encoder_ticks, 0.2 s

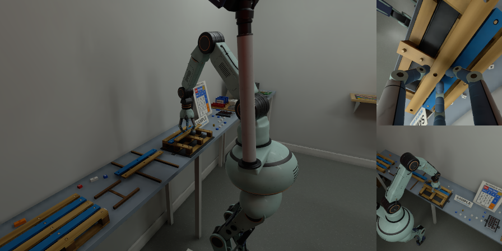R joints 15 30 114 3 32 -19, 414 -118 887, -3 0 -100, 100 2 -3, 32, tips 0 -29 147, 18 12 145, -17 12 144. Torso joints 291. Base. Camera -295 964 1433, 51 -78 -37, -84 -54 -2
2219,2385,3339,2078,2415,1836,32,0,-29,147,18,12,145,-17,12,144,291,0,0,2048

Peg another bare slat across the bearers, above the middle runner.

2217,2395,3330,2077,2423,1839,16,0,-16,142,19,5,144,-19,5,143,291,0,0,2048
